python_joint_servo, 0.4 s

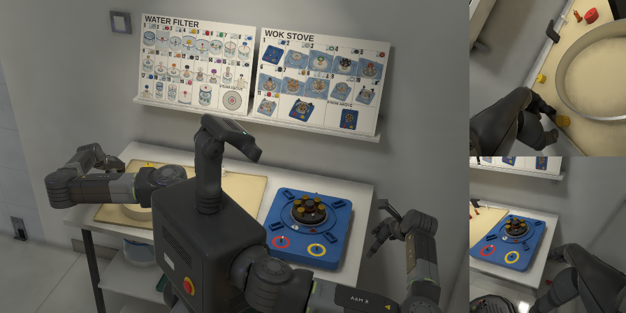R joints 80 52 -75 96 -76 60 -163, 476 -136 201, -35 36 -87, 83 55 -11, 96, tips 15 -12 123, 21 106 124, 4 106 125, -13 107 122, -28 104 102. L joints 102 140 -110 87 99 -40 -48, 43 749 67, -7 23 -97, -96 -29 0, 22, tips 15 -21 124, 15 -73 125, 6 -43 74, -10 -40 66, -21 -39 59. Torso joints 302. Base. Camera -543 -887 1309, 48 68 -56, 82 -57 0
right.servo_j([1.400, 0.901, -1.312, 1.683, -1.334, 1.055, -2.845])
right.gripper.move(0.096)
right.move_thumb(0.015, -0.012, 0.123)
right.move_index(0.021, 0.106, 0.124)
right.move_middle(0.004, 0.106, 0.125)
right.move_ring(-0.013, 0.107, 0.122)
right.move_little(-0.028, 0.104, 0.102)
left.servo_j([1.776, 2.450, -1.914, 1.521, 1.734, -0.691, -0.839])
left.gripper.move(0.022)
left.move_thumb(0.015, -0.021, 0.124)
left.move_index(0.015, -0.073, 0.125)
left.move_middle(0.006, -0.043, 0.074)
left.move_ring(-0.010, -0.040, 0.066)
left.move_little(-0.021, -0.039, 0.059)
torso.move(0.302)
base.move(0.000, 0.000, 0.000)

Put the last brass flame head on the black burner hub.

left.servo_j([1.802, 2.448, -1.955, 1.509, 1.723, -0.664, -0.851])
left.move_middle(0.006, -0.044, 0.073)
